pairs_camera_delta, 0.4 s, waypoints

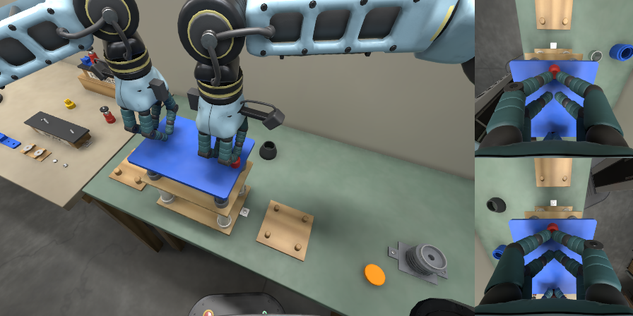R -22 -10 402, 0 60 80, -39 74 -55, 0, tips 18 -11 131, 19 5 127, -19 6 129, -19 -6 130. L -161 -58 439, -1 59 81, 39 -74 54, 3, tips 19 10 130, 19 -9 130, -19 -9 131, -19 9 131. Base. Camera 556, 0 -60 -80

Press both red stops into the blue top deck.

R: position x=+1 y=+5 z=+10 rotation rx=+0.0 ry=-0.3 rz=+0.1 thumb thumb_x=+0 thumb_y=+10 thumb_z=-4 index index_x=+0 index_y=-7 index_z=-1 middle middle_x=+0 middle_y=-10 middle_z=-4 ring ring_x=+0 ring_y=+10 ring_z=-4 | L: position x=+0 y=+5 z=+9 rotation rx=-0.8 ry=+0.4 rz=-0.3 grip=-3 thumb thumb_x=+0 thumb_y=-5 thumb_z=-1 index index_x=+0 index_y=+6 index_z=-2 middle middle_x=+0 middle_y=+8 middle_z=-3 ring ring_x=+0 ring_y=-8 ring_z=-3 | base forward=+0 left=+0 turn_left=+0.0
